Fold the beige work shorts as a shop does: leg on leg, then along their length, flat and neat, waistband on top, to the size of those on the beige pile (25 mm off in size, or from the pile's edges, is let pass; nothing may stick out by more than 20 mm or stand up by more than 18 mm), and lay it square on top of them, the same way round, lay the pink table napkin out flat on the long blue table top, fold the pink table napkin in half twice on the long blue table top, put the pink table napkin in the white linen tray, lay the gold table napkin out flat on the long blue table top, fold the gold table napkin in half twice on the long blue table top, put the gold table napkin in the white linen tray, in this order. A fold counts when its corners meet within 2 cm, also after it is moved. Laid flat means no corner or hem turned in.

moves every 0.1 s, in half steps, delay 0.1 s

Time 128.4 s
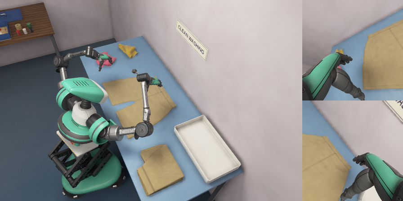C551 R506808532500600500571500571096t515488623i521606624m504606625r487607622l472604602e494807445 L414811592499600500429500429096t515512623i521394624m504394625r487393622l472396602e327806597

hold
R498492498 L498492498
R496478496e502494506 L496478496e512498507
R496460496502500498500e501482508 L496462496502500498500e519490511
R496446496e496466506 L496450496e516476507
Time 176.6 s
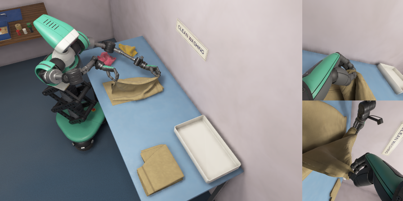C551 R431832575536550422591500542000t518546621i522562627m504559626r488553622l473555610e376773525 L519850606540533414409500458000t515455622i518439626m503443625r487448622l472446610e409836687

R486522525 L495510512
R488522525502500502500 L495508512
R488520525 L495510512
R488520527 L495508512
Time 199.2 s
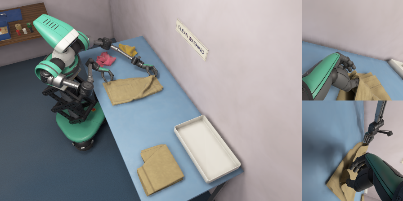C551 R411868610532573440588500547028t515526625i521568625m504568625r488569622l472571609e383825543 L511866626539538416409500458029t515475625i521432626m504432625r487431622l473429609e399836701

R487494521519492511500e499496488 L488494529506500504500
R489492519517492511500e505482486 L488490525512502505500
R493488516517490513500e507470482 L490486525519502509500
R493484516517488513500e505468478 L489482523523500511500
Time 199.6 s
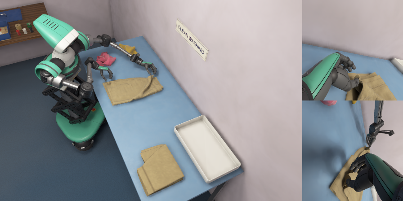C551 R409867615530582451585500553028t515525625i521568625m504568625r488569622l472571609e383824541 L508865632538544418409500458029t515475625i521432626m504432625r487431622l473429609e398831706

R495480514517488513500e500478476 L487478523525500510500
R495478514517488513500 L487476521525500510500
R495476512517488513500 L487476521523500513500
R497474512517490511500 L487472519521500511500
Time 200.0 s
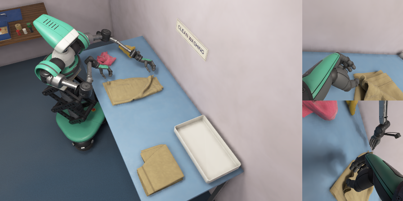C551 R408865618526589463581501559028t515525625i521568625m504568625r488569622l472571609e383819536 L506862637535558426409501458029t515475625i521432626m504432625r487431622l473429609e398821711

R499474510515490511500 L487472517521500509500
R499476510513490509500 L489476515519500509500
R499480508511492509500 L491478513517502509500
R498484504508494507500 L493482508512502505500
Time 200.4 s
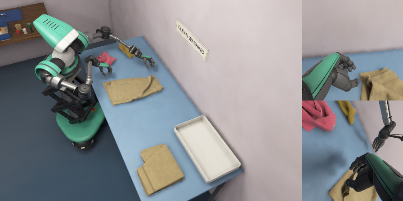C551 R407859622520595476575501566028t515525625i521568625m504568625r488569622l472571609e382819532 L503857642530572437409500458029t515475625i521432626m504432625r487431622l473429609e398816713

R500488502506496504500 L494488506508500503500
R500494502
hold
L500498500
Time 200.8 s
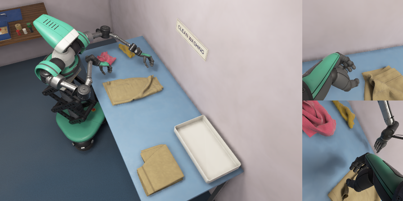C551 R407857623518597481573500568028t515525625i521568625m504568625r488569622l472571609e381819530 L502854643527577442409500458029t515475625i521432626m504432625r487431622l473429609e398814713

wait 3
Rt505502500i500504501m500501500
Rt528514497i502523500m500512503r499505501l500501500
Rt547533485i504550491m500535504r498520503l497509500
Rt546551469i505559479m500565491r497546497l492526495
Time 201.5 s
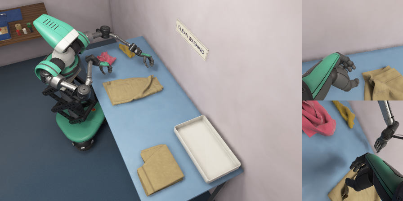C551 R407857623518597481573500568030t523529625i521575626m504571626r488570622l472571609e381819530 L502854643527577442409500458029t515475625i521432626m504432625r487431622l473429609e398814713

Rt521559457i504547476m500565479r496560483l490541485
Rt496549462i502527480r497552475l492538480
Rt486529478i501512489m500517487l496523483
Rt492510493i499501499m500504497r500510491
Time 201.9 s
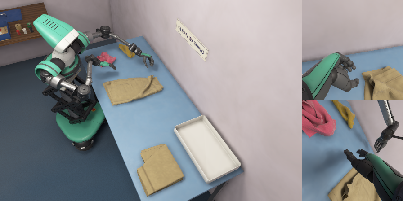C551 R407857623518597481573500568034t568592582i526638603m504643612r483632610l462611597e381819530 L502854643527577442409500458029t515475625i521432626m504432625r487431622l473429609e398814713

Rt496494506i493478518m500479513r500494505l499501499
Rt494479513i490445529m500432515r502451520l501483511
Rt484465512i493419522m501404482r505410500l510440510
Rt472457502i498429507m502424454r507412461l515423482
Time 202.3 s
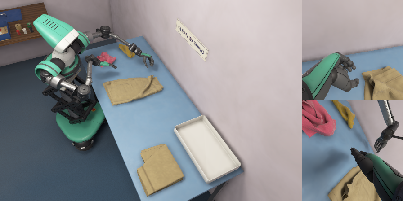C551 R407857623518597481573500568010t557595582i520619618m504620623r483628612l461615592e381819530 L502854643527577442409500458029t515475625i521432626m504432625r487431622l473429609e398814713

Rt471461494i500459497m501465453r506449451l513442462
Rm501493476l508479464
Rt491489498l504498482
Rt497498498i500498500r500500494
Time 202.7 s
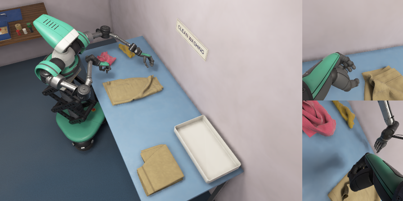C551 R407857623518597481573500568000t529552584i517550625m505544578r490540575l476539571e381819530 L502854643527577442409500458029t515475625i521432626m504432625r487431622l473429609e398814713

R500500498t498498498l501500497 L500500500502502500500
R502500496502500502500 L502500498504506500500
R502500494l500500499 L504500494506512498500i500499500m500499500r500499500l500499500
R503502490504502502500r500500499 L505500492510518497500
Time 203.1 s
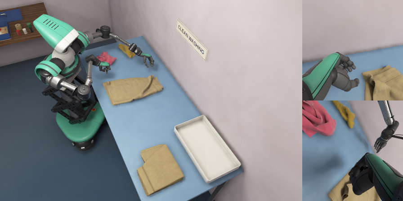C551 R407857622518597481573500568000t522545581i517549625m506544574r490540567l478539560e381819529 L502854643526577442409501459029t515475625i521432626m504432625r487431622l473429609e398814713

R505502488504502502500 L507498490512522497500t500501500i500499500m500499500r500498500l500499500
R507502486506500502500 L507498488514526497500r500499500l500499500
R507502484506500502500 L507500488516528497500t500502500i500499500m500499500r500499500l500498500
R507504484506502504500 L509500485518530495500r500499500
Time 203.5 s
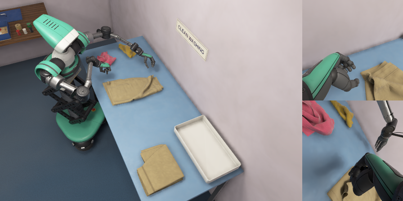C551 R408857620516597484574499568000t521544580i517548625m506544574r490540566l478539560e379820526 L503854641519582445403505475030t515476624i521431626m504431625r487430622l473428609e400814711

R507504484506502504500 L509500485518530495500i500498500m500498500
R507504484 L507500488516528495500i500499500m500499500r500499500
R507502484504500502500 L507500488516528497500t500501500i500499500m500498500r500499500l500499500
R507502484506500504500 L507500488516528497500i500499500m500499500r500499500
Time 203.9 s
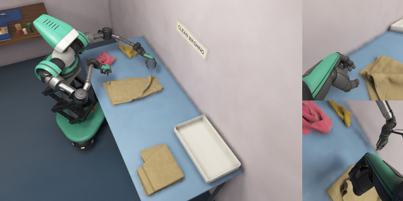C551 R410858617514598488574497567000t521544580i517548625m506544574r490540566l478539560e377821521 L505855639511587452401511497033t515477624i521429626m504429625r487429622l473427609e404815708

R507504484506500504500 L509500485518530495500t501502500m500499500r500498500l500498500
R509504481506502502500 L509500485518530495500i500499500e521496477
R507502484506502502500 L507500486516530497500t500502500i500499500m500499500
R507502484506502502500 L507500486516528497500t500501500i500499500
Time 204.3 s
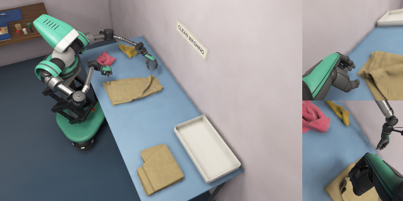C551 R411859614512599492574496567000t521544580i517548625m506544574r490540566l478539560e374822517 L506855636505592461402512517035t515478624i521428626m504428626r487427622l473425609e408815703

R507504484506500504500 L507502486516528495500t500502500i500498500m500498500r500499500l500499500
R507504484506500504500 L507500486518528495500t500501500
R509504483506502502500 L507500486518530495500t500502500r500498500l500498500
R507502484506502502500e483510485 L507500486516530497500t500501500r500499500
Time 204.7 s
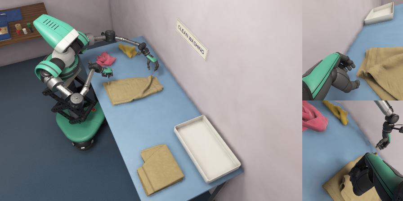C551 R413860610510599497575495566000t521544580i517548625m506544574r490540566l478539560e371823513 L508856634500596473409511541039t515480624i521426626m504426626r487426622l473424609e412815697

R507502484504500502500 L507502486516528497500t500502500i500499500m500499500r500499500
R507504484504500504500 L507500486516528495500t500501500r500499500
R507504484506502504500 L505502486518528495500t500501500i500498500m500498500l500499500
R507504484506502502500 L505500486518530495500t500501500r500499500
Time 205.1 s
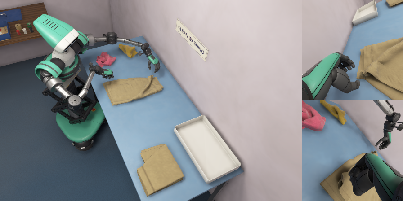C551 R414860607509600500576493565000t521544580i517548625m506544574r490540566l478539560e367824509 L509856631498598483419508558041t515481624i521425626m504425626r487425622l473423609e416815690

R507502484506500502500 L505502486516528497500r500499500l500498500
R505502486504500502500 L505500488514524497500t500501500
R505502488504502502500 L503500492512520497500t500501500r500499500
R503502492 L504500494508514497500
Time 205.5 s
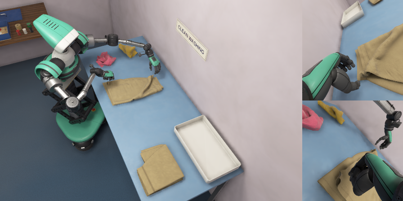C551 R415861604507600504576492564000t521544580i517548625m506544574r490540566l478539560e364825506 L510856629499600495433503574043t515482624i521424626m504424626r487424622l473421609e420813681

L502500496504508500500
L500500498502504500500
hold
hold
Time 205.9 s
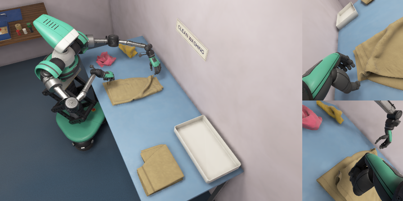C551 R416862602506600506577491564000t521544580i517548625m506544574r490540566l478539560e363825505 L511857628499600500440500580044t515483624i521424626m504424626r487423622l473421609e421812678

hold
R500502498 L500502500
R500506498 L500506500
R500510498 L500508500
R500514498 L500512500
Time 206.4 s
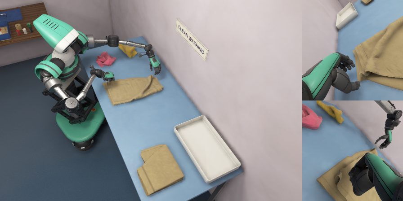C551 R416862602506600506577492564000t521544580i517548625m506544574r490540566l478539560e363825505 L511857628500600500440500580044t515483624i521424626m504424626r487423622l473421609e421812678

R500516496 L500514500
R498518496 L500518498
R498520498 L500518498500498500500
R496520498 L500518500t500499500r500501500l500501500
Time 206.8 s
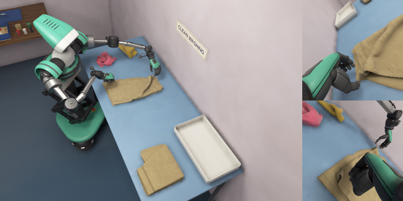C551 R416866601506600505577492564000t521544580i517548625m506544574r490540566l478539560e362827505 L511861627500600500440500580044t515483624i521424626m504424626r487423622l473421609e421814677

R496518496 L500516500
R494518496502498500500 L500516498500500498500i500501500m500501500
R490518499 L498516498
R488516499500500500500 L498516498t500499500i500502500l500501500
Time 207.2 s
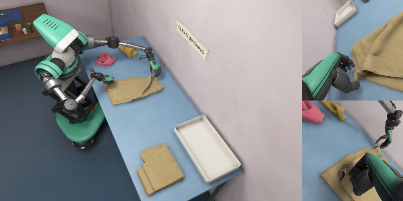C551 R415870601506600506576491564000t521544580i517548625m506544574r490540566l478539560e360828504 L511864627500600500440500580043t515482624i521424626m504424626r487424622l473421609e421815677

R486512503 L500514500i500501500
R484508507 L500510500r500501500
R483506509 L500508500
R481506509 L500506498m500501500
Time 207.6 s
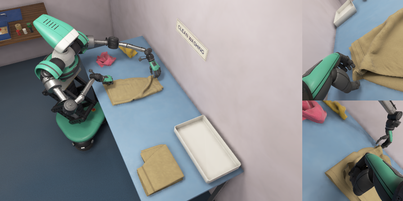C551 R412873602506600506576491564000t521544580i517548625m506544574r490540566l478539560e359830504 L511867627501600500440500580041t515481624i521425626m504425626r487424622l473422609e420817677

R481504509 L498504498
R483502511 L498502498
R485502511 L500502500
R487502509 L500502500l499501500
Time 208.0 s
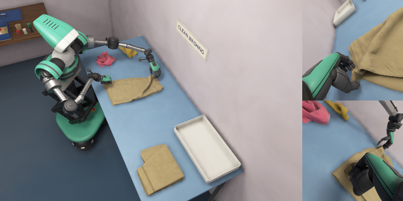C551 R409874603506600506576491564000t521544580i517548625m506544574r490540566l478539560e359832505 L511868627500600500440500580041t515481624i521425626m504425626r487425622l473422609e420817677

R488500507
R492500505
hold
hold
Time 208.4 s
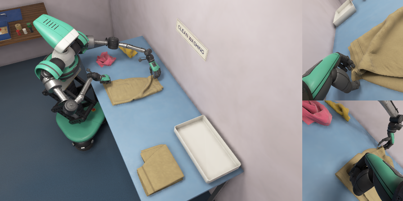C551 R406874605506600506576491564000t521544580i517548625m506544574r490540566l478539560e359832505 L511869627500600500440500580041t515481624i521425626m504425626r487425622l472423609e420817676

hold
Lt500499500i500502500m500501500r500503500l500502500
Lt500494499i500504499m500502499
Lt500498500i500503500m500502500
Lt500496500i500503500m500502500
Lt501490498i500506499m500503499r500503500l500503500
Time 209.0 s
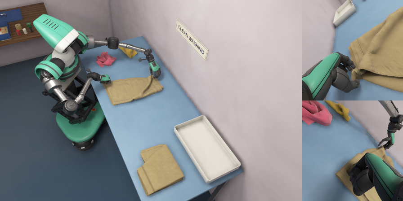C551 R406874605506600506576491564000t521544580i517548625m506544574r490540566l478539560e359832505 L511869627501600500440500580035t515478624i521429625m504427625r487428622l472425609e420817676

Lt501500500i500501500m500501500
Lt500493498i500505499m500503499
Lt499503501i500498501m500501501
Li500499500m500499500r500502500l500503500
Lt500495500i500503500m500501500
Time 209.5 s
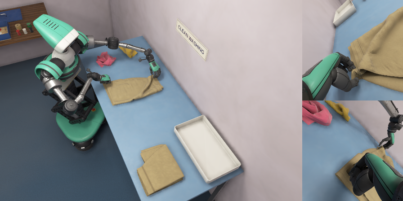C551 R406874605506600506576491564000t521544580i517548625m506544574r490540566l478539560e359832505 L511869627501600500440500580027t515473623i521432625m504430625r487430622l472428609e420817676

Lt500500501i500502500m500502500r500502500
Lt500496500i500502500m500502500
Lt501490497i500506498m500504499
Lt500501500i500499500m500502500
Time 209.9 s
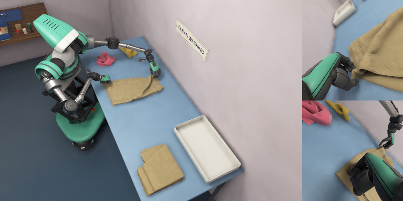C551 R406874605506600506576491564000t521544580i517548625m506544574r490540566l478539560e359832505 L511869627501600500440500580023t515471624i521434625m504432625r487433622l472430609e420817676

Lt500502501i500500501m500504501r500503500l500503500
Lt500501501i500499501m500499501r500505500l500505500
Lt500501500i500501500m500501500r500502500l500502500
Lt500501500m500501500
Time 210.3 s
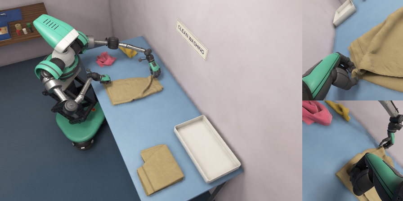C551 R406874605506600506576491564000t521544580i517548625m506544574r490540566l478539560e359832505 L511869627501600500440500580019t515469624i521435625m504434625r487436622l472434609e420817676

Lt500501500m500501500r500503500l500503500
Lt500494498i500503499m500502499r500504500l500505500
Lt500499500i500501500m500502500r500502500l500502500
Lt500497500i500501500m500501500r500502500l500502500
Lt501490497i500505499m500503499
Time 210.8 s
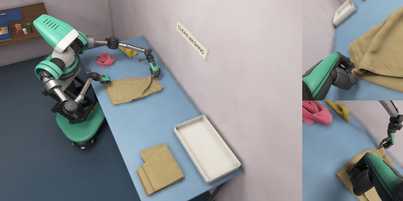C551 R406874605506600506576491564000t521544580i517548625m506544574r490540566l478539560e359832505 L511869627500600500440500580015t515467623i521438625m504436625r487439622l472437609e420817676

Lt502480493i499511497m500506498r500502500l500502500
Lr500502500l500502500
Lt501492497i500505498r500502500l500502500
Lt501492497i500507498m500503499r500503500l500503500
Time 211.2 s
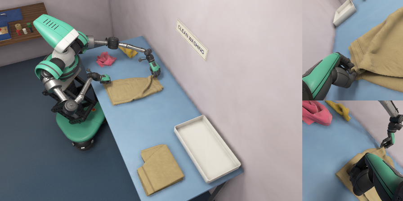C551 R406874605506600506576491564000t521544580i517548625m506544574r490540566l478539560e359832505 L511869627501600500440500580000t516456620i520442624m504441624r487441622l472439609e420817676

L498500498500500502500
Lt502483492i499513495m501505498
Lt503483492i499514495r500502500l500502500
Lt503484493m500503500
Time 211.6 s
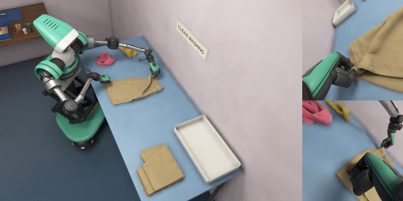C551 R406874605506600506576491564000t521544580i517548625m506544574r490540566l478539560e359832505 L511869626500600500440500580000t516454620i521442624m504445622r487444622l472442609e420817676

Lt503482491i499516494m500503500r500502500
Lt503480490i499517493m500504499l500502500
Lt504480489i499519493m500505498r500502500
Lt504480489l500502500
Lt504479489r500502500
Li501520492m500504499l500502500
hold
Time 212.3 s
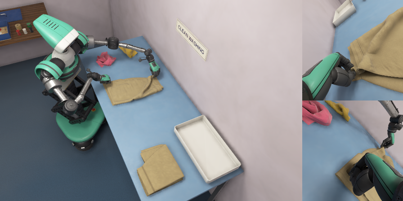C551 R406874605506600506576491564000t521544580i517548625m506544574r490540566l478539560e359832505 L511869626500600500440500580000t514453620i519441625m504448622r487447622l472445609e420817676

Lm501505498r500501500
Lt504479489i498521492r500501500l500501500
hold
Lm500505498r500501500
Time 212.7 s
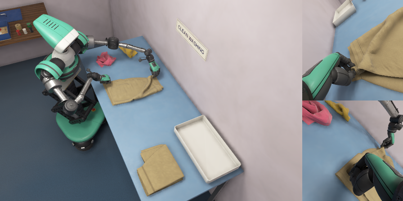C551 R406874605506600506576491564000t521544580i517548625m506544574r490540566l478539560e359832505 L511869626500600500440500580000t516450620i524442626m504449623r487448622l472447609e420817676

Lt503481489m500506498r500502500l500501500
Ll500502500
hold
hold
Lr500501500
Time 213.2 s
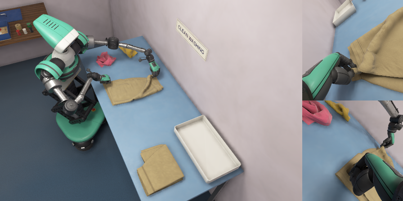C551 R406874605506600506576491564000t521544580i517548625m506544574r490540566l478539560e359832505 L511869626500600500440500580000t515447619i526447625m504449624r487451622l472449609e420817676

R498500500
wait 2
R500502500
hold
R500502498
R498502498
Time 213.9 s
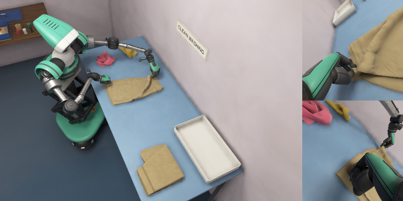C551 R406874605506600506576491564000t521544580i517548625m506544574r490540566l478539560e359833505 L511869626500600500440500580000t515447619i526447625m504449624r487451622l472449609e420817676

hold
hold
R500500500
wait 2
R498500500 L502498502498502498500
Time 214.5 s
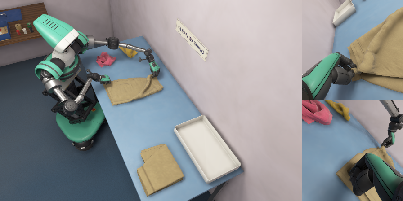C551 R406875605506600506576491564000t521544580i517548625m506544574r490540566l478539560e358833505 L511869626500600500440500580000t515447619i526447625m504449624r487451622l472449609e420817676

R496500502 L502500504496502496500
R494500504 L504502506492502495500
R492500505 L507502508487504491500
R490500505 L507502510485506489500
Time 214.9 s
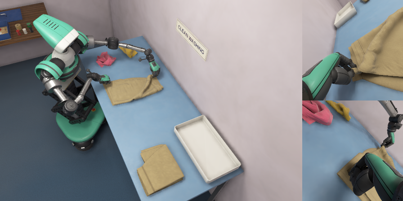C551 R405875605506600506576491564000t521544580i517548625m506544574r490540566l478539560e358833505 L512869627503600496441505581000t515447619i526447625m504449624r487451622l472449609e420818677

R488500505 L509502509485506489500
R488498507 L509502509483504489500
R488498507 L509504509483504489500
R488500507 L509506511483506489500
